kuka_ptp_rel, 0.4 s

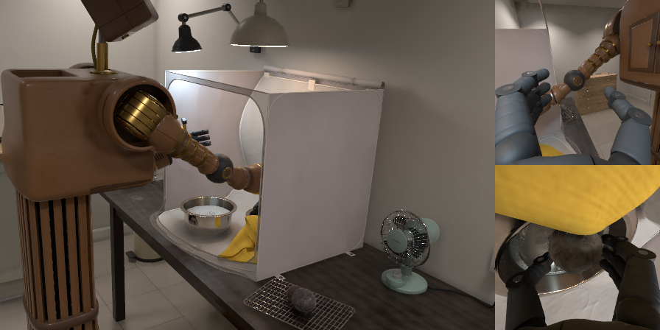R joints 50 -9 28 -157 68 61, 717 -23 78, 13 47 -87, -49 79 35, 71, tips 0 -46 145, 23 44 147, 0 43 147, -23 44 147. L joints 7 10 108 120 -94 17, 407 71 416, -25 -93 26, -96 22 -16, 86, tips 0 52 145, 23 -51 147, 0 -51 147, -23 -51 147. Torso joints 833. Camera -424 -1406 816, 57 77 -28, 81 -58 6

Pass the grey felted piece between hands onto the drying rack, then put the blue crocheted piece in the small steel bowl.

R: PTP_REL {A1 -0.68, A2 0.01, A3 1.97, A4 -0.26, A5 1.23, A6 0.46}
R: GRIP(72.1)
L: PTP_REL {A1 -0.03, A2 0.06, A3 0.02, A4 0.05, A5 0.04, A6 -0.02}
L: GRIP(86.4)
